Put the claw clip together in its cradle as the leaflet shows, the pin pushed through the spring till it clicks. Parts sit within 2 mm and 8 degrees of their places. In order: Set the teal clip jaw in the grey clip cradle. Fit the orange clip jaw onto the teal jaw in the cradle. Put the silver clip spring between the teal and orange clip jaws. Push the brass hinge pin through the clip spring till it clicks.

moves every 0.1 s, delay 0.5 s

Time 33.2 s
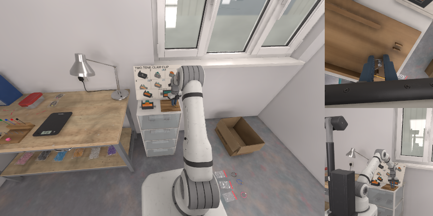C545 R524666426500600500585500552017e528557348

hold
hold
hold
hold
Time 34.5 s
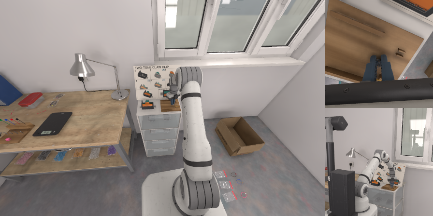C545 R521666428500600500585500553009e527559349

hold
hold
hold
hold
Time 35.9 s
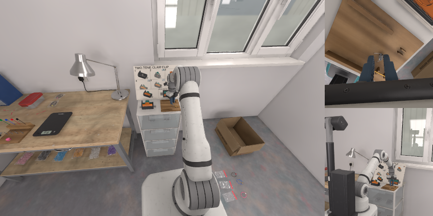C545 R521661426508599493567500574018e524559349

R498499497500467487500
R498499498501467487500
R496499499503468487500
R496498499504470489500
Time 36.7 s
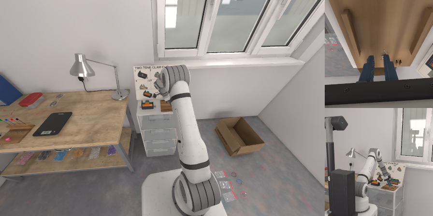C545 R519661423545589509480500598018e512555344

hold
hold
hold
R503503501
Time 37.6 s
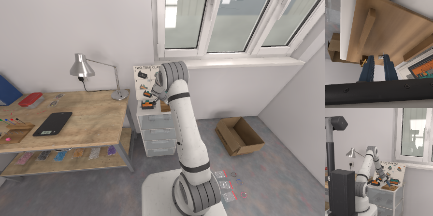C545 R518661422549582529448500586018e510551339

R500500500
hold
hold
R500500500501500500497
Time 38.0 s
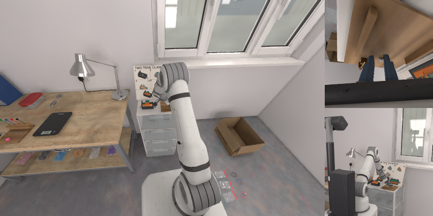C545 R520664423548582530446500584018e510552341

R500500500501500500496
R500500499500500500500
R500499499500500500497
hold
R500500500500500500497
hold
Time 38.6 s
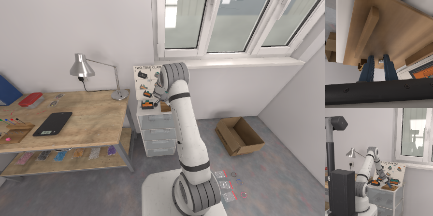C545 R520665424548582531446500584014e511552341

R500500500500500500497
hold
hold
hold
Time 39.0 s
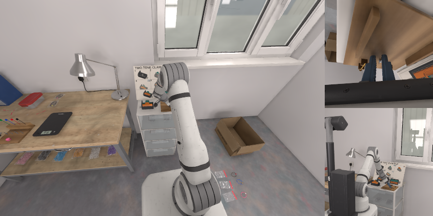C545 R520665423548582531446499584006e511552341

hold
R496489499498505502500
R491479498497511505500
R482477496496520510500
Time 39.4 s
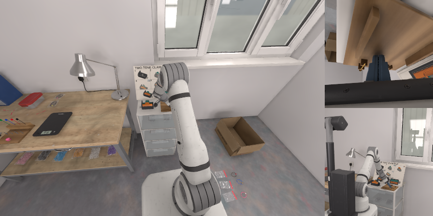C545 R520665424548582531446500584000e511552341

R476484494494526514500
R471489494495530517500
R470490495496530517500
R470490495498530517500
R470490496500530518500
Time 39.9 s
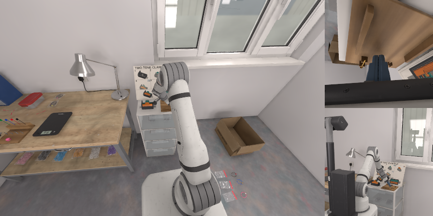C545 R518661423548584526452500588000e511551340

R470489497502531518500
R470488498504531517500
R470488499506531517500
R470489500507530516500
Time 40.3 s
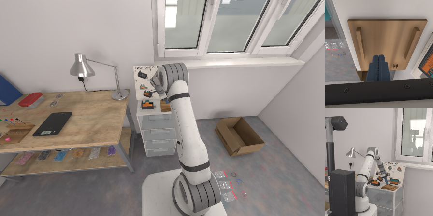C545 R508655421535594505488499599000e510553341

R471488501509530515500
R471489501510530514500
R472491502512530513500
R473494503513530512500
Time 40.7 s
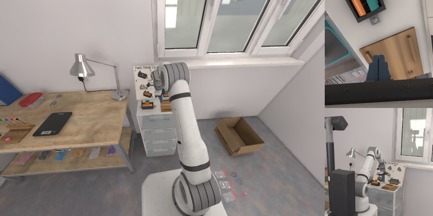C545 R495651420511599497530500595000e511552341

R473499503515530510500
R474503503515529508500
R477506503515527506500
R481508503513524504500
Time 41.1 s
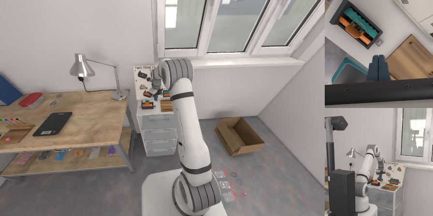C545 R485647420492600506563500578000e512546335

R485508502511519503500
R488506501509515502500
R492504501507511502500
R495502501505508501500
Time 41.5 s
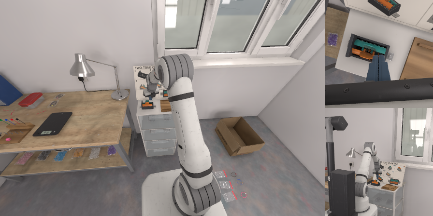C545 R473646421485593533591500541000e509541329

R498501501
hold
hold
hold
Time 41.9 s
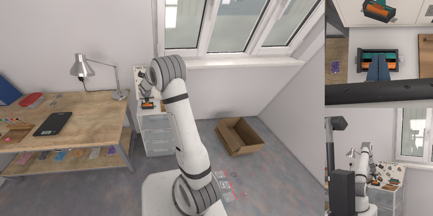C545 R466649422492586550599501514000e503541327

R500504499
R500509499499500500500
R500510499
R500507500
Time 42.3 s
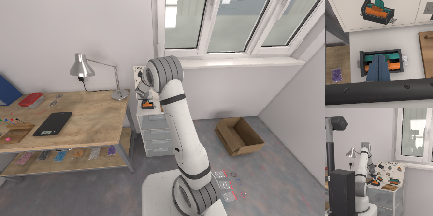C545 R465650422495584554600501507000e501542326

R501504499
hold
hold
R500500500
hold
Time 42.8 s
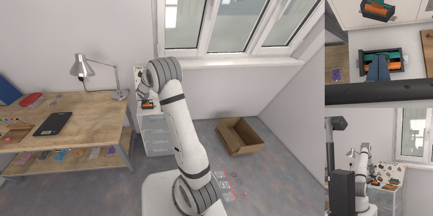C545 R465652422495584553600501507000e501543327

R500500500500500500516
hold
hold
hold
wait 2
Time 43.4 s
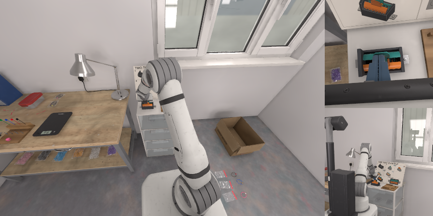C545 R465653422495584553600501507000e500543328

hold
hold
R501488493500501500500
R505478486499503500500
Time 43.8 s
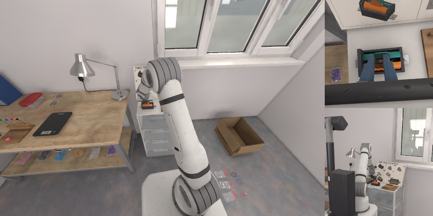C545 R465653422495584553600501507016e500543328

R521478485496512500500
R539489490492522500500
R551500497489529501500
R554505500489532502500
R554507500489533504500
R553508500489533505500
R552508500490532506500
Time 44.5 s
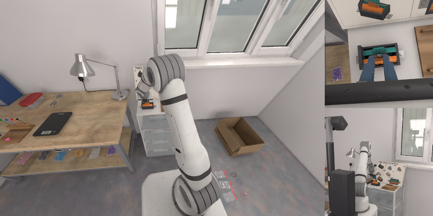C545 R468647418499585552600501501016e503539324

R552507500491532507500
R551507500492532508500
R551506501492532509500
R550507501493532509500
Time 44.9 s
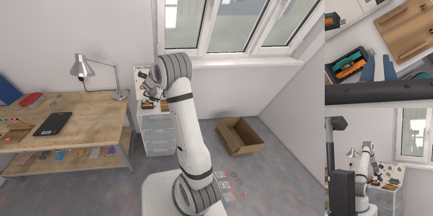C545 R489648417514592535591501459016e508539327

R549507502495532510500
R545506502497530510500
R539505502498526509500
R526503501498518506500
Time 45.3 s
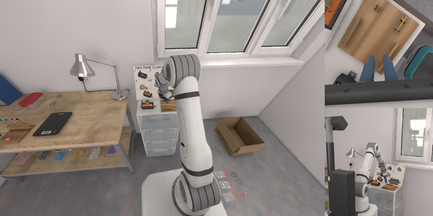C545 R510651417516598515564501423016e517543333

R514502501499510503500
R505500500
R502500500
hold
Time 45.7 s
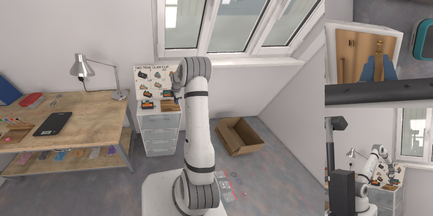C545 R529654418506600502525501403016e529546338

hold
hold
R500508500
R500515501
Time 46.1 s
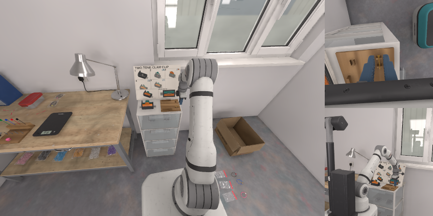C545 R537655419500600500507500400016e534548340

R500518501
R500515501
R500512500
R500510500
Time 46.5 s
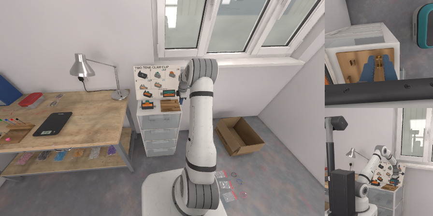C545 R537655419500600500507500400016e534548340

R500505500
hold
R500500500
hold
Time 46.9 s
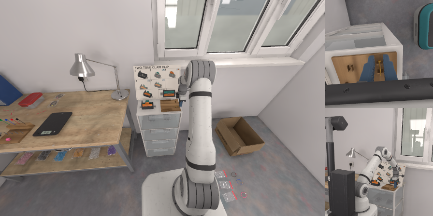C545 R537662419500600500507500400016e535550342

hold
R500499500500500500497
hold
hold
R500500500500500500497
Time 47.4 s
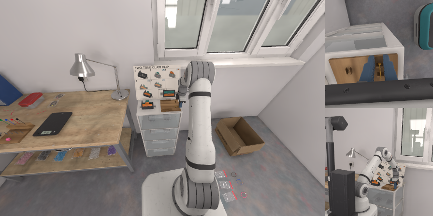C545 R537664419500600500507500400016e535552343

hold
R500500499500500500497
hold
hold
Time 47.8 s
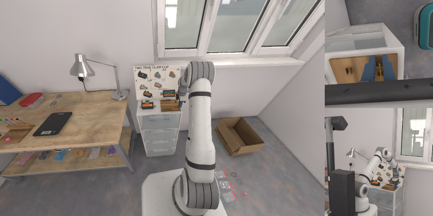C545 R537664419500600500507500400013e535552343

R500499500
hold
hold
hold
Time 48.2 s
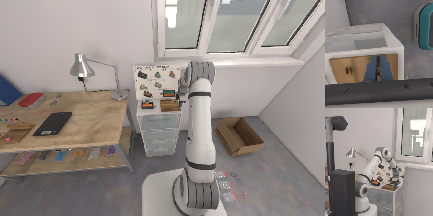C545 R537664419500600500507500400006e535552343

R496487501500500500497
R489476501
R470477503
R453488505500500500504
R442495507
R440496507
